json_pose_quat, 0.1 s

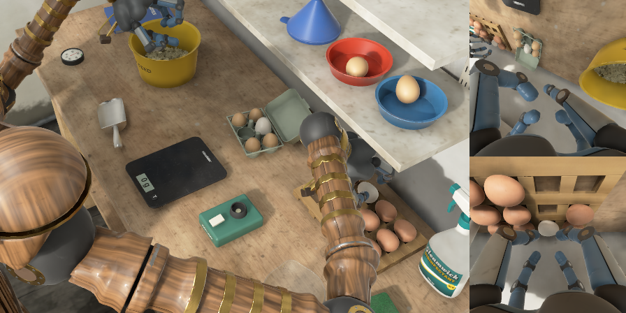R 788 -159 100, 57 0 -82, 59 70 40, 53, tips 0 -36 179, 36 0 179, 0 36 179, -36 0 178. L 577 394 225, 58 -41 -70, -58 40 -71, 15, tips 0 0 179, 35 0 132, 0 -34 132, -34 0 132. Camera 62 -762 1122, 36 58 -73, 86 -51 1
{"right": {"position": [0.788, -0.159, 0.100], "rotation": [0.277, 0.369, 0.880, 0.114], "gripper": 0.053, "thumb": [0.000, -0.036, 0.179], "index": [0.036, 0.000, 0.179], "middle": [0.000, 0.036, 0.179], "ring": [-0.036, 0.000, 0.178]}, "left": {"position": [0.577, 0.394, 0.225], "rotation": [0.177, -0.427, 0.818, -0.342], "gripper": 0.015, "thumb": [0.000, 0.000, 0.179], "index": [0.035, 0.000, 0.132], "middle": [0.000, -0.034, 0.132], "ring": [-0.034, 0.000, 0.132]}}

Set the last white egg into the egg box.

{"right": {"position": [0.801, -0.159, 0.081], "rotation": [0.219, 0.375, 0.897, 0.088], "ring": [-0.035, 0.000, 0.179]}, "left": {"position": [0.577, 0.393, 0.225], "gripper": 0.014, "middle": [0.000, -0.034, 0.133]}}
